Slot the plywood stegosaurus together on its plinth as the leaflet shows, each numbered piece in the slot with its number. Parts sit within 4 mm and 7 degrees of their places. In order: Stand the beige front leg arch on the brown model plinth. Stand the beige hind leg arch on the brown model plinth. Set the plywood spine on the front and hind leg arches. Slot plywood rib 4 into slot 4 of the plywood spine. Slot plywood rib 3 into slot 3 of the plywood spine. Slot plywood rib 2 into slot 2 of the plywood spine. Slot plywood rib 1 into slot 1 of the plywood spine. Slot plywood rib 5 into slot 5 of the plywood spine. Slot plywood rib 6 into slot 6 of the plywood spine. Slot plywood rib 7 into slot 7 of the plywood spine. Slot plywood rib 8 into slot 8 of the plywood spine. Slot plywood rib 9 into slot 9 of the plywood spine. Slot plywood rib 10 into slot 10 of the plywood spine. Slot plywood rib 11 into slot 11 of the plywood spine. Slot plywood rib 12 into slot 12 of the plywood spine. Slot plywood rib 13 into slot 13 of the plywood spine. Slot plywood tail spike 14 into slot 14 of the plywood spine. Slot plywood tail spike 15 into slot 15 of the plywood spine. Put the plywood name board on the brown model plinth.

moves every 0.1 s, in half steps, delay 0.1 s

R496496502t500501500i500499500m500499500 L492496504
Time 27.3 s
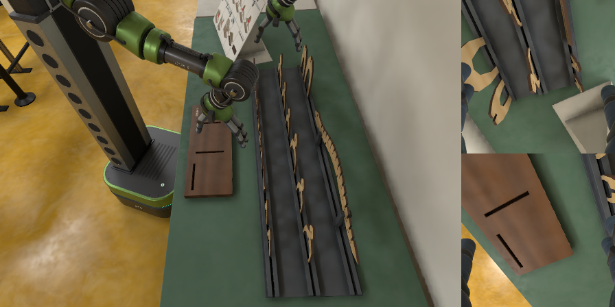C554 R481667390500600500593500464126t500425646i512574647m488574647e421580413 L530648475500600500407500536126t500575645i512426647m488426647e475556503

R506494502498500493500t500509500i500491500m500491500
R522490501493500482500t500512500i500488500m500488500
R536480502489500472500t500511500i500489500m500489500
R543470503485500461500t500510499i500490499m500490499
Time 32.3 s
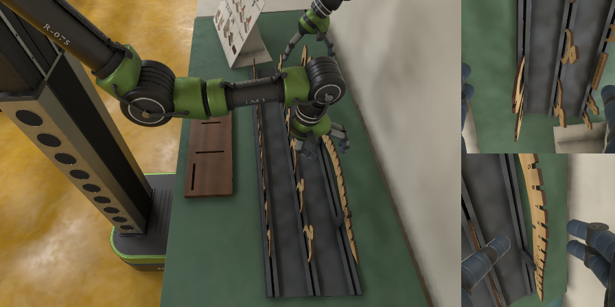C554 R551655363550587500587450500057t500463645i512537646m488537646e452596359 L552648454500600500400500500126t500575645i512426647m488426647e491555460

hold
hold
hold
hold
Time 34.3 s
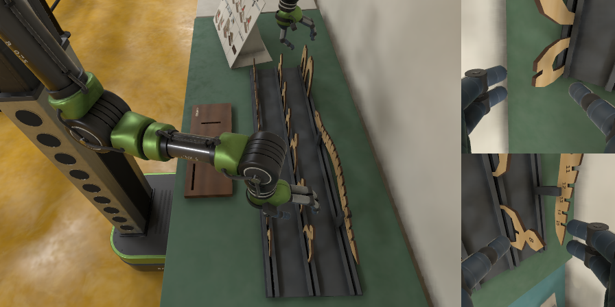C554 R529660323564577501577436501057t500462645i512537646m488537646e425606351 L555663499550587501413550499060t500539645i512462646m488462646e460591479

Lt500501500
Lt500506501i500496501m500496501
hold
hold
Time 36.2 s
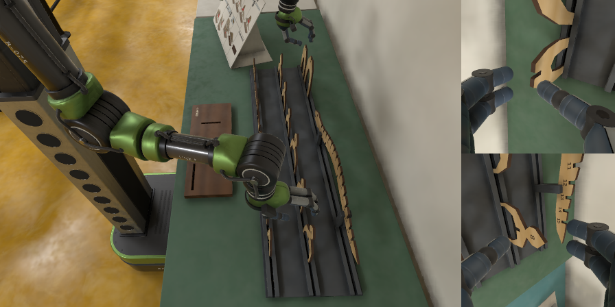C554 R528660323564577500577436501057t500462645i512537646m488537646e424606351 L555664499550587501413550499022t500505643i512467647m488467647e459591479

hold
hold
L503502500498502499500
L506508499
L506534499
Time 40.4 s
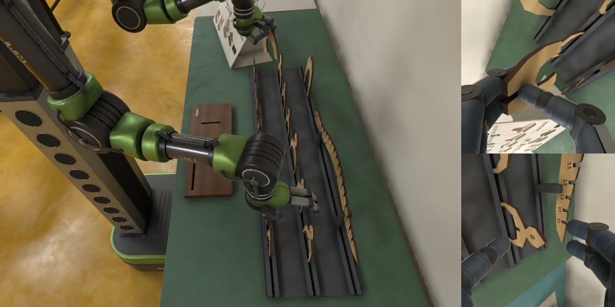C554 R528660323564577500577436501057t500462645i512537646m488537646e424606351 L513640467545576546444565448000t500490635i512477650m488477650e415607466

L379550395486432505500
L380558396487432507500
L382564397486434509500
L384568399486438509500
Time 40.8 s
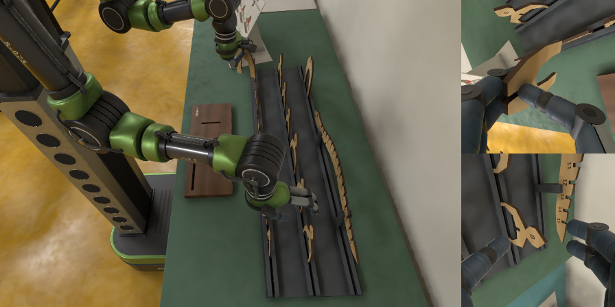C554 R528660323564577500577436501057t500462645i512537646m488537646e424606351 L496647452526580554463560429000t500490635i512477650m488477650e409607466

L386572403486442509500
L390574406487446507500
L402574415487452507500
L416572428488460506500
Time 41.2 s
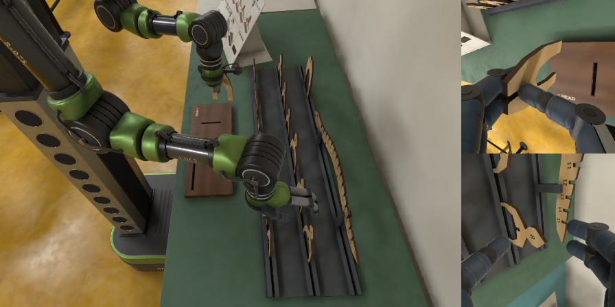C554 R528660323564577500577436501057t500462645i512537646m488537646e424606351 L478659436505584554486554417000t500490635i512477650m488477650e406607468

L442566451492472504500
L468556476
L486538492
L494520498497498500500
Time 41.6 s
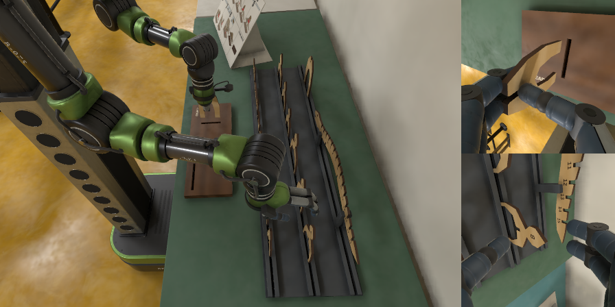C554 R528660323564577501577436501057t500462645i512537646m488537646e424606351 L469669428495586551498551414000t500490635i512477650m488477650e404607469

hold
hold
hold
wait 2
L499500502
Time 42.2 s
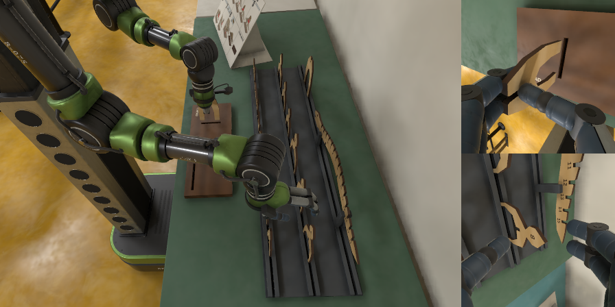C554 R528660323564577501577436501057t500462645i512537646m488537646e424606351 L468671428495587550498550413000t500490635i512477650m488477650e404607470

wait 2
L499502502497500500500
L500506503493500500500
L502510501491498498500
L500512500
L499514502496500499500
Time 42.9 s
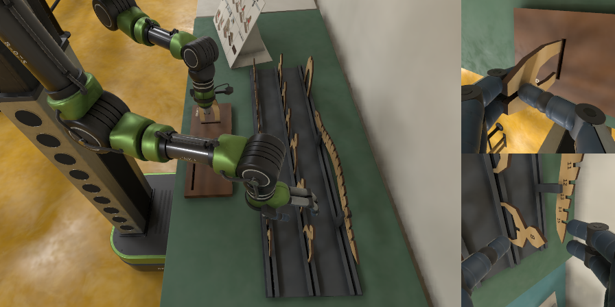C554 R528660323564577501577436501057t500462645i512537646m488537646e424606351 L469672428495588547499547412000t500490635i512477650m488477650e403607470

L499510502
L502506501
L497504500501500496500
L492506501500500490500
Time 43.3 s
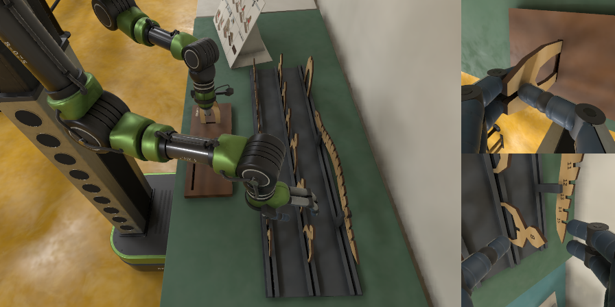C554 R528660323564577501577436501057t500462645i512537646m488537646e424606351 L469674428495589546499546411000t500490635i512477650m488477650e403607470

L489508502500500490500
L492510501
L496510502
hold
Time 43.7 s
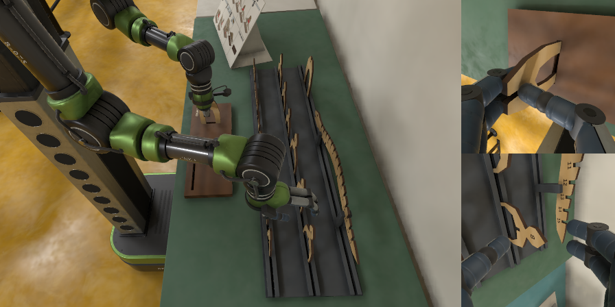C554 R528660323564577501577436501057t500462645i512537646m488537646e424606351 L468675428499589546501546411000t500490635i512477650m488477650e402607472

hold
L497500500
hold
hold
Lt500506504i500493500m500493500
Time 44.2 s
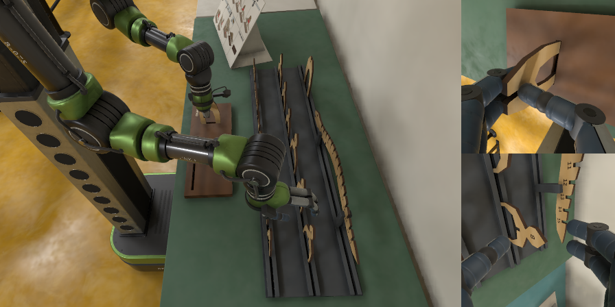C554 R528660323564577501577436501057t500462645i512537646m488537646e424606351 L468676428499589546501546411000t500490635i512477650m488477650e401607472

Lt500511507i500488500m500488500
Lt500516510
Lt500511506i500490499m500490499
Lt500501500i500498498m500498498
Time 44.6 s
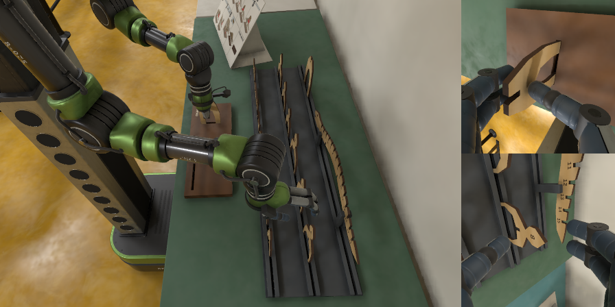C554 R528660323564577501577436501057t500462645i512537646m488537646e424606351 L468676428499589546501546411017t500501643i512467650m488467650e401607472

Lt500495497i500500498m500500498
Lt500494496i500502498m500502498
Li500501498m500501498
hold
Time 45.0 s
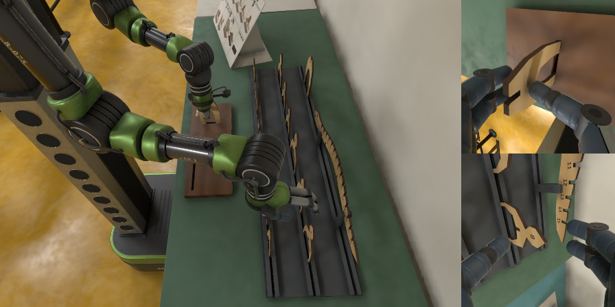C554 R528660323564577501577436501057t500462645i512537646m488537646e424606351 L468676428499589546501546411014t500498640i512467648m488467648e401607472

hold
hold
hold
hold
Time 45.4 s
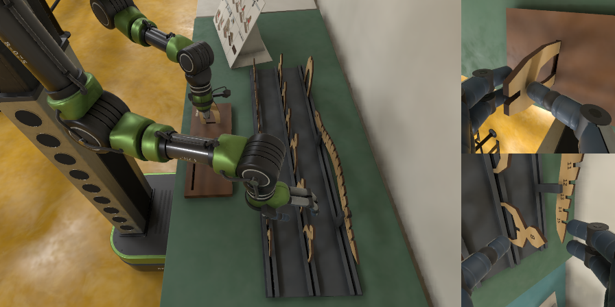C554 R528660323564577501577436501057t500462645i512537646m488537646e424606351 L468676428499589546501546411014t500498640i512467647m488467647e401607472

hold
hold
hold
L499484502
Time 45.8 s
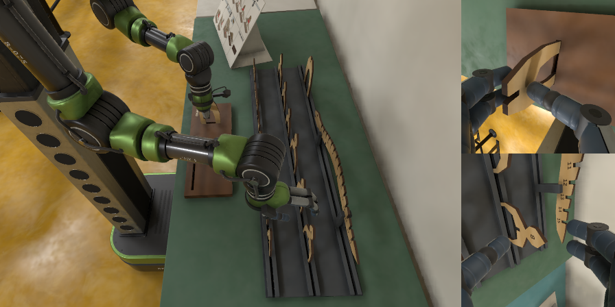C554 R528660323564577501577436501057t500462645i512537646m488537646e424606351 L468676428499589546501546411014t500498640i512467647m488467647e401607472

L498466499
L498444499
L502432501500502500500
L520430513500512500500
